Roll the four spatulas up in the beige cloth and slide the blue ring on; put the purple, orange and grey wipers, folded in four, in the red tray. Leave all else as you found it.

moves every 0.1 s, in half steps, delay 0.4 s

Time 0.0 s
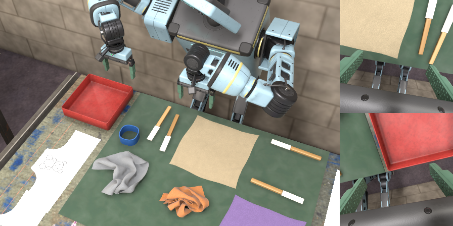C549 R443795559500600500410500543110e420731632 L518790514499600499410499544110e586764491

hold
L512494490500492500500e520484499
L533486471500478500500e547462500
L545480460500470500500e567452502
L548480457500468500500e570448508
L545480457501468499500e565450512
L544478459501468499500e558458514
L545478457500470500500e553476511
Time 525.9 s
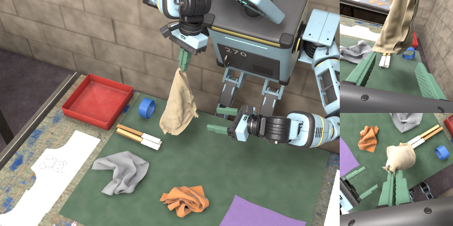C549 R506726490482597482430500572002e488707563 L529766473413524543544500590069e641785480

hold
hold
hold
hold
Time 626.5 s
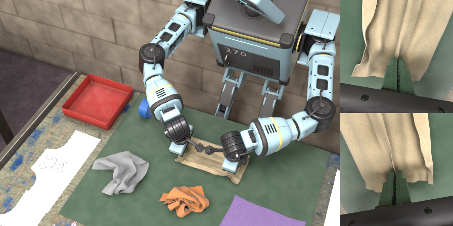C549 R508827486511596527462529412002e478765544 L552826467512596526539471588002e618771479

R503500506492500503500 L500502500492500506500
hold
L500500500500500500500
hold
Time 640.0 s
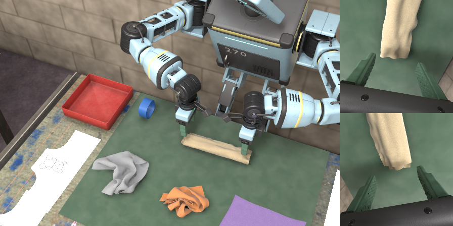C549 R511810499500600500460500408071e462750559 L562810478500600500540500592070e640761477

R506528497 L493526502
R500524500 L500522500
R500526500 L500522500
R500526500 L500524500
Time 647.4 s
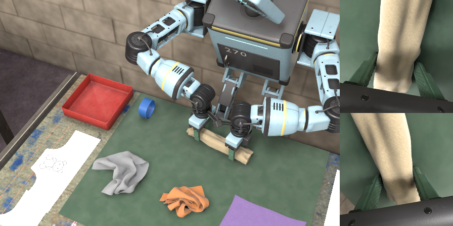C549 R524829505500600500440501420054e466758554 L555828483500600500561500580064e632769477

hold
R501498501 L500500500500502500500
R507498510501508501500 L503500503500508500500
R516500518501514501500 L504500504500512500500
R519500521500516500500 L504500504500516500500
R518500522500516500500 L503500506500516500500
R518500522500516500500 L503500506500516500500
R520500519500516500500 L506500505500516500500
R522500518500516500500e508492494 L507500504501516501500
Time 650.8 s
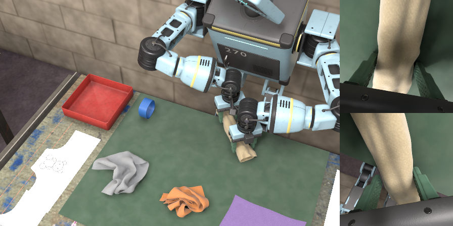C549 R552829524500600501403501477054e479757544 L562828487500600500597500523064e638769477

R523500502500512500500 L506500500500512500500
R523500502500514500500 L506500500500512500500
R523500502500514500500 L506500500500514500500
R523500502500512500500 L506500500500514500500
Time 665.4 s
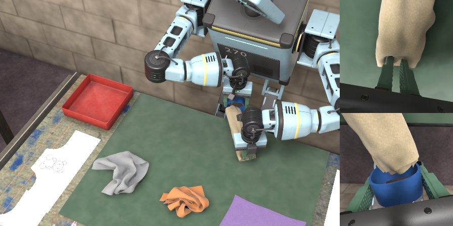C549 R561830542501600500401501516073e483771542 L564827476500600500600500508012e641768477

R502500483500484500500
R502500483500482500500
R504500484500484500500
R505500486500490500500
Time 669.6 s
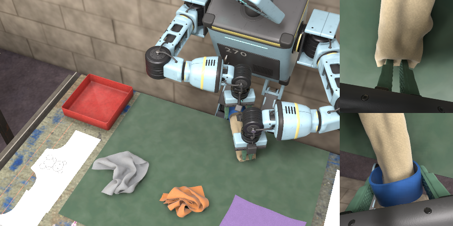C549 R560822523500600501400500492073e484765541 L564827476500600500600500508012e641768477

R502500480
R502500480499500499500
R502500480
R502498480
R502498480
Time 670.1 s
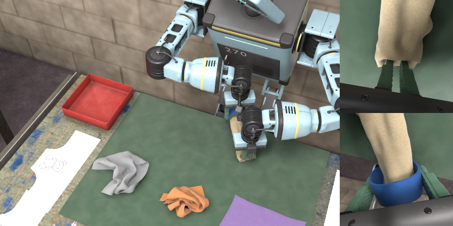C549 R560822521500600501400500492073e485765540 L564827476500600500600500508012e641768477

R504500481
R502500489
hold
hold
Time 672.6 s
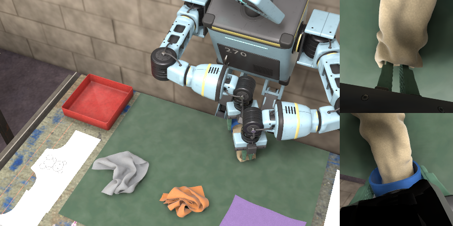C549 R561822508501600501400501492073e490764538 L564827476500600500600500508012e641768477

hold
R500498500
hold
hold
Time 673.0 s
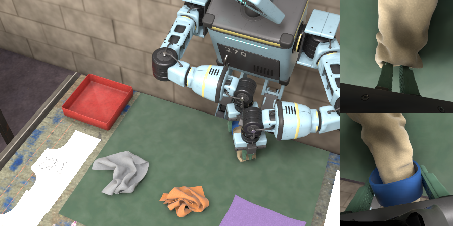C549 R561823506501600501400501492073e491765538 L564827476500600500600500508012e641768477

R499500504
R499500510
R499500513
R499500513
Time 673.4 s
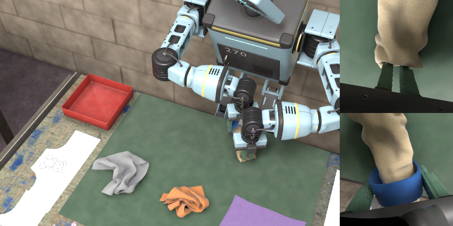C549 R561822506501600500400501492073e491765538 L564827476500600500600500508012e641768477

R500500511
R499498510
R498498511
R498498511
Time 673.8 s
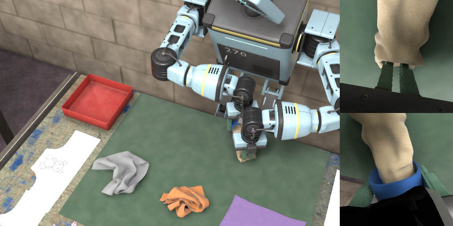C549 R561822508501600500400501492073e490765538 L564827476500600500600500508012e641768477

R499500507
hold
hold
hold
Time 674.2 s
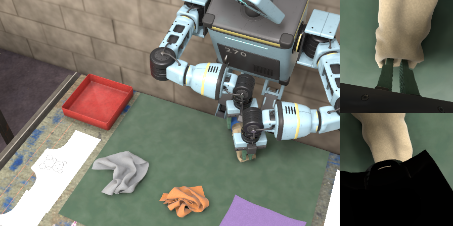C549 R561822510501600500400501492073e489765539 L564827476500600500600500508012e641768477

L499490499
L500480497
L500476497
L500478497
L500478497
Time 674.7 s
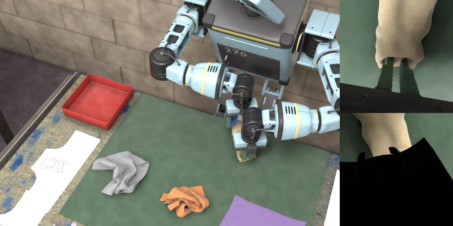C549 R561822511501600500400501492073e488765539 L564827476500600500600500508012e641768477

L501476493501500501519
L505470483511496502500e506484500
L508466471521494504539
L509464467527492503500
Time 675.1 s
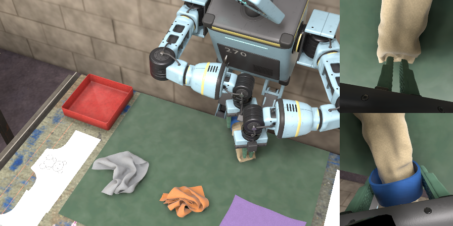C549 R561822511501600500400501492073e488765539 L564823475500600500600500508012e641766477

L509464467527492503529
L509462467527492503500
L507464469524494503500
L505478480514496502500
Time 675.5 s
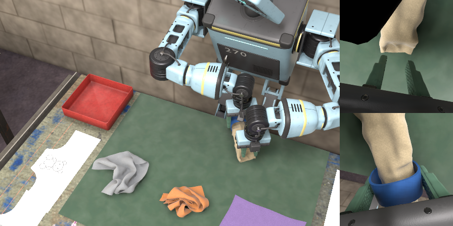C549 R561822511501600500400501492073e488765539 L565816472499600508599501510040e642763477

hold
hold
hold
hold
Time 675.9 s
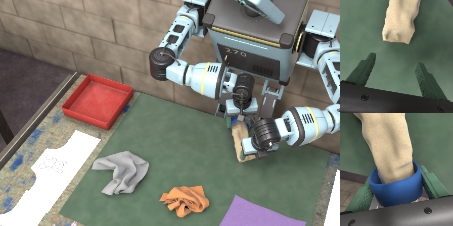C549 R561822511501600500400501492073e488765539 L567808465495596528599501516069e642763477

hold
L499502499
hold
hold
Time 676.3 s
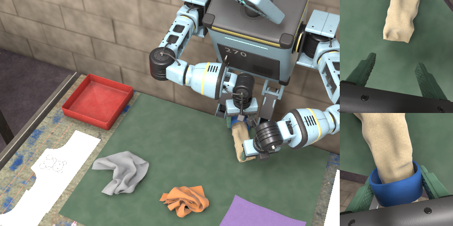C549 R561822511501600500400501492073e488765539 L567807464494595530599501517069e641763477

hold
R500496494
R500492489
R500490486
R498490484
R498488484
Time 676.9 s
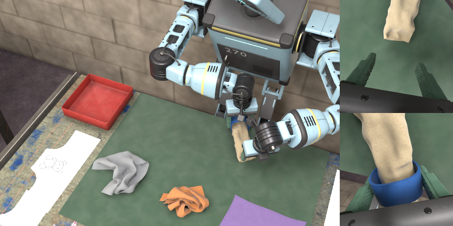C549 R561822511501600500400501492073e488765539 L567807463494595530599501517069e641763477

R498486487
R497486489
R497488489
R497488489
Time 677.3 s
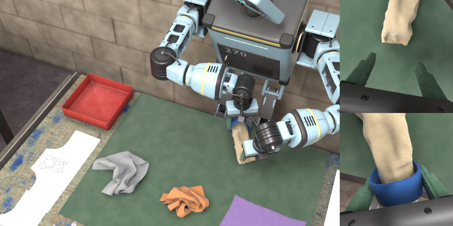C549 R561820508501600500400501492073e489764538 L567807464494595530599501517069e641763477

R497486489
hold
hold
hold
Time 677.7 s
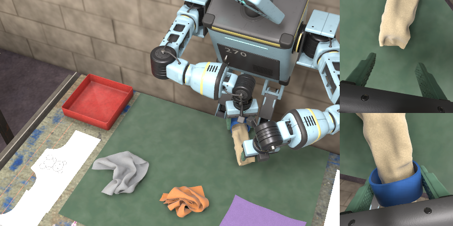C549 R560818505501600501400501492073e489763538 L567807464494595530599501517069e641763477

hold
R493494499
R484490499500502500500
R480488498
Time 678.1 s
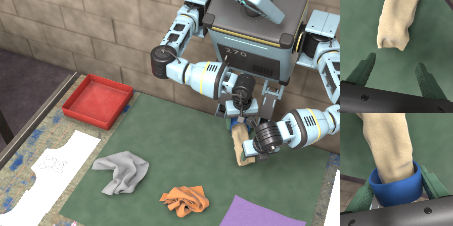C549 R560816504501600500400501492073e490762538 L567807464494595530599501517069e641763477

R481490496500502500500
R483490498500504500500
R484488499
R482488499500502500500e489486506
R479490499500504500500
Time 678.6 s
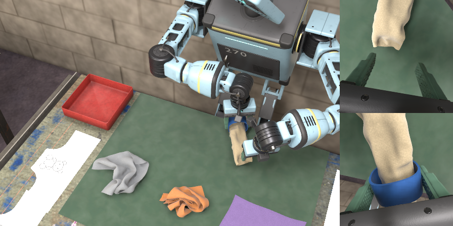C549 R557814503501600500400501493073e488761539 L567807464494595530599501517069e641763477

R470492500500504500500
R463496501501504501500
R458496501501506501500
R458496501500506500500
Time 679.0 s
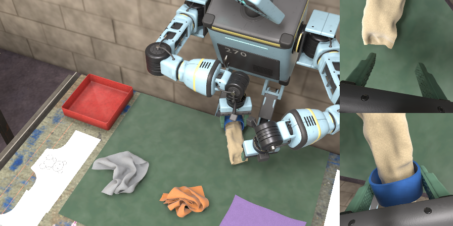C549 R553812503501600500400501495073e485759541 L567807464494595530599501517069e641763477

R456496503500506500500
R456498503500506500500
R458498501500506500500
R458496504500506500500
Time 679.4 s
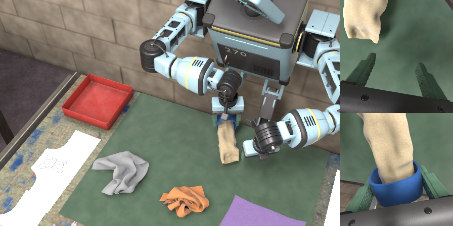C549 R545811503500600501400500499073e479759544 L567807463494595530599501517069e641763477

R451496512500506500500e466494528
R447498519500506500500e459494535
R446500523500506500500e459498538
R441502525501506501500
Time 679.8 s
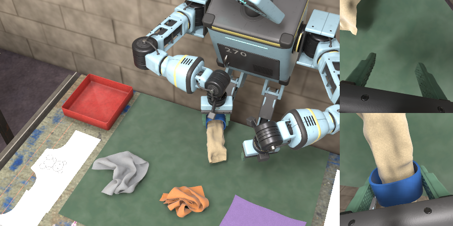C549 R536810504501600500400501503073e472759548 L567807464494595530599501517069e641762477

R443500523501506501500
R444500525500506500500 L501502499501500499500
R444498525500506500500
R443498523500506500500
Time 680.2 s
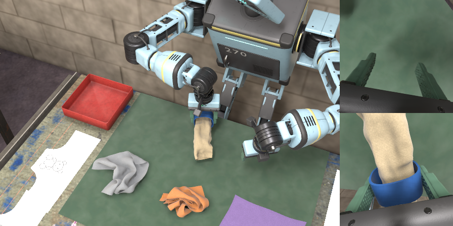C549 R524810507501600500400501508073e463758556 L567807464494595530599501517069e641762477

R443500523500506500500
R443500523501506501500e472496545
R444500525501506501500e473494546
R444498525500506500500e473496552
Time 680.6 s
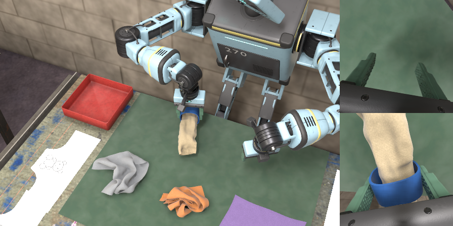C549 R511810513501600500401501513073e455759566 L567807463495595531599500517069e641762477

R443498523500506500500
R443500523500506500500
R443502523500506500500
R446500523500506500500
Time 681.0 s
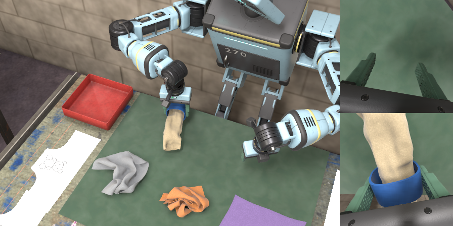C549 R500810517500600501401500517073e448759577 L567808463495595531599500517069e641763477

R454502520501506501500
R462506517500504503500
R467508515499504501500 L500500500
R469508515500504500500
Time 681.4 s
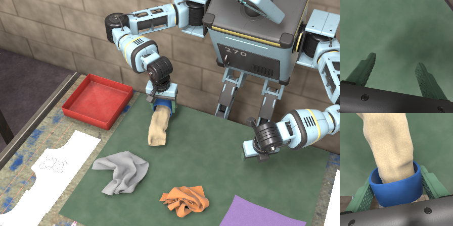C549 R486810523501600500402501522073e443760588 L567807463495595531599500517069e641762477

R468508517
R468506517500504500500
R468506514
R469508515500504500500
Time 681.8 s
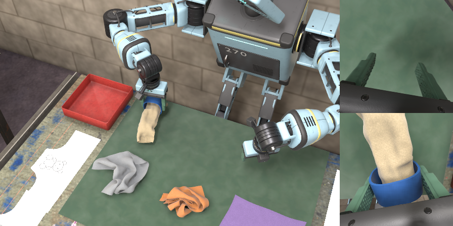C549 R478811527500600500403500525073e441761596 L567807463495595531599500517069e641762477

R479514511
R490520505e498500511
R493522504
R493520504500502500500
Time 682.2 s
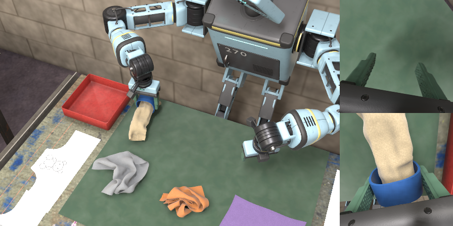C549 R469813531501600500404501528073e439762602 L567807463495595531599500517069e641762477

R494522503
R494522503500502500500
R496512502
hold
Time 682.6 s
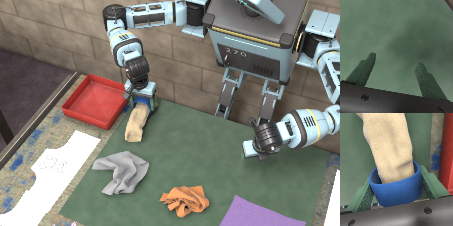C549 R466817532501600500404501529073e439762605 L567807463495595531599500517069e641763477

hold
R498502496
R497504492
R497506489
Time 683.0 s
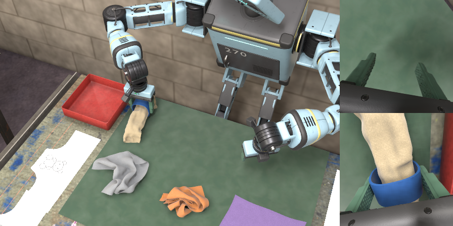C549 R465821533501600500405501530073e439764606 L567807463495595531599500517069e641763477

R497506489
R497506494
R499504499
R500502500
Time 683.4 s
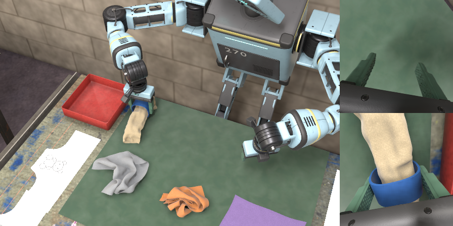C549 R465822532501600500405501530073e439764605 L567807463495595531599500517069e641763477

hold
hold
R500500500500500500514
R500500500500500500504
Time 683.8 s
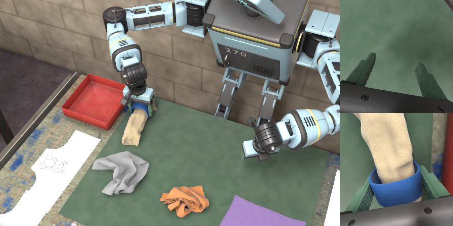C549 R464823531501600500405501530073e439765604 L567807463495595531599500517069e641763477

hold
hold
R500500500500500500512
hold
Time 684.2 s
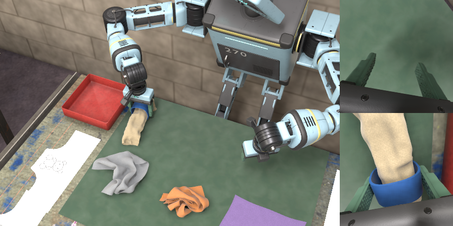C549 R464823531501600500405501530082e439765604 L567807463495595531599500517069e641763477

hold
hold
R500500500500500500509
hold
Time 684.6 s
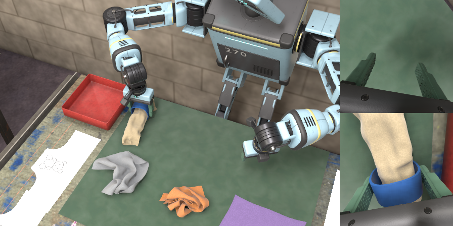C549 R464823531501600500405501530080e439765604 L567807463495595531599500517069e641763477

hold
R500486500
R501464501
R501450501
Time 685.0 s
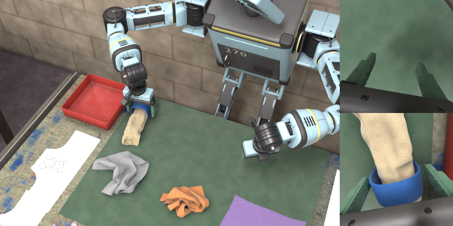C549 R464823531501600500405501530096e439765604 L567807463495595531599500517069e641763477

R501448501
R500450503
R500450503e501474499
R510456507497496500500e500478506
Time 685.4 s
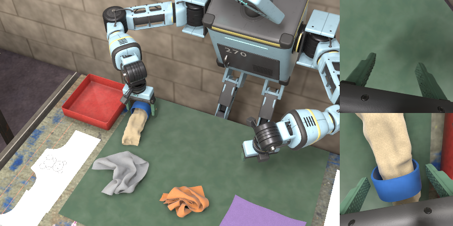C549 R464821531501600500405501530098e439764604 L567807463495595531599500517069e641763477

R523462513492492503500
R529466519489490503500
R530466520489490503500
R530468520489490503500
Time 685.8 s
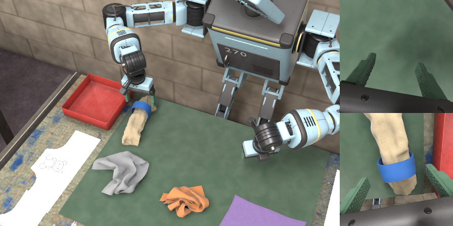C549 R464808531501600500405500530098e439759604 L567807463495595531599500517069e641762477

R530468520490490502500
R520478513493492502500
R507492504
R500498500
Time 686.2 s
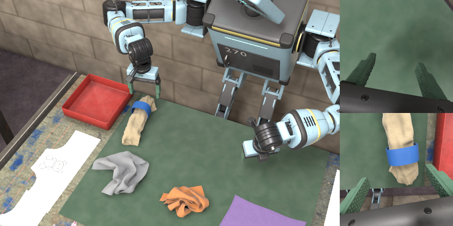C549 R470800535498600492403500524098e439757609 L567807463495595531599500517069e641763477

hold
R500500500
hold
hold
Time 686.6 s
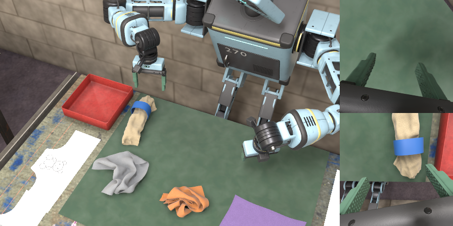C549 R474795538497599487402500518098e439756612 L567807463495595531599500517069e641763477

B500503500
B500508500
B500514500
B499519500
B499524500
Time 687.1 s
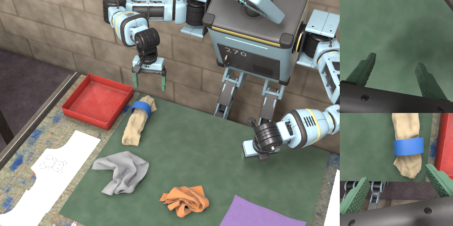C549 R474795538498599487402500518098e439756612 L567807463495595531599500517069e641763477

B500528500
B500531500
B499533500
B499534500
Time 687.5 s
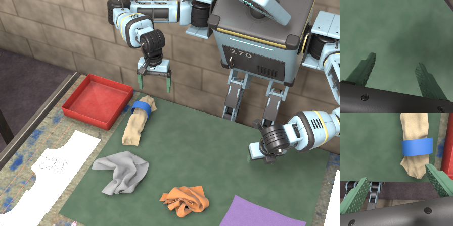C549 R481795535498599487402500518098e444756609 L573807461495595531599500517069e646763475

B499534500
B499535500
B500535500
B500533500
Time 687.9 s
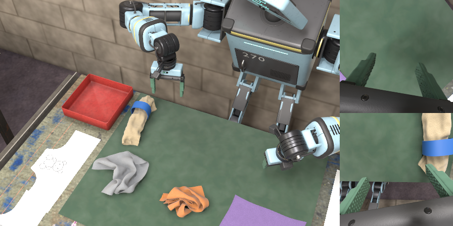C549 R494795529498599487402500518098e456756604 L586807455495595531599500517069e658763469

B499530501
B499527501
B500524500
B500520499
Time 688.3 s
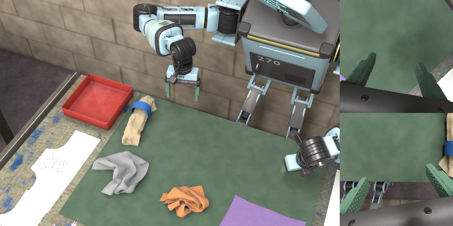C549 R508795522498599487402500518098e470756597 L600807448495595531599500517069e672763463

B500515500
B500510500
B500505500
hold
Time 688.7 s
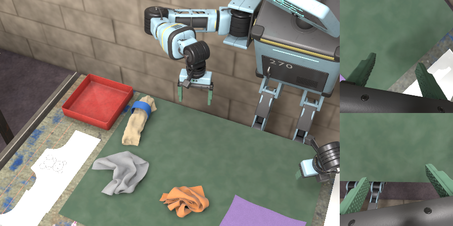C549 R519795518498599487402500518098e481756592 L611807443495595531599500517069e684763458

hold
hold
hold
hold
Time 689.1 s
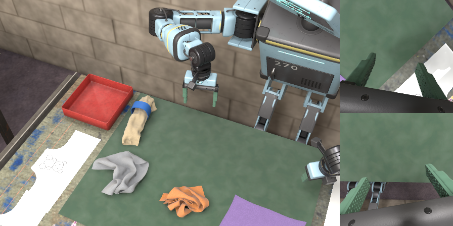C549 R522795516497599487402500518098e486756590 L615807442495595531599500517069e688763455

R510504469499486499493 L497498489500490500496
R522506438499472499486 L492498476499478499491
R526508426497466500500 L492498468499474499500
R526508426496466499493 L492496471499476499496
